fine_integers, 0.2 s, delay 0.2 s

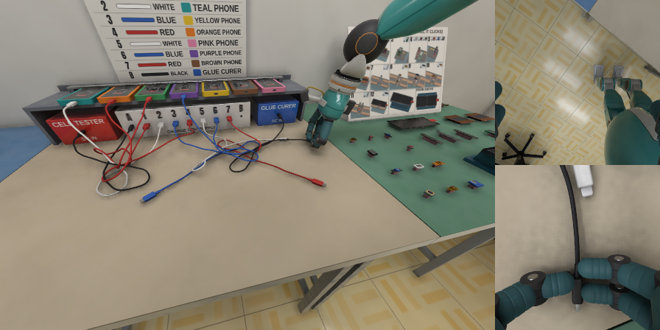R 318 -481 5, 16 10 -98, 55 -84 0, 4, tips 0 -11 128, 12 9 129, -12 10 130. L 346 331 490, 0 0 -100, 0 -100 0, 126, tips 0 75 145, 12 -74 147, -12 -74 147. Base. Head -46 39. Camera 168 -61 254, 54 -56 -63, -72 -70 0
31834,-48050,494,-29475,-8832,-2829,355,0,-1127,12809,1151,853,12932,-1152,1023,12965,34591,33057,49035,-31402,-1,3,12610,0,7515,14544,1151,-7408,14653,-1152,-7407,14654,0,0,0,-8005,6823

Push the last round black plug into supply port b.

31826,-48055,692,-29522,-8848,-2714,0,0,363,11815,1151,-304,12233,-1152,-373,12170,34599,33053,49032,-31402,-1,4,12610,0,7515,14544,1152,-7408,14653,-1152,-7407,14654,22,-10,2,-7982,6823
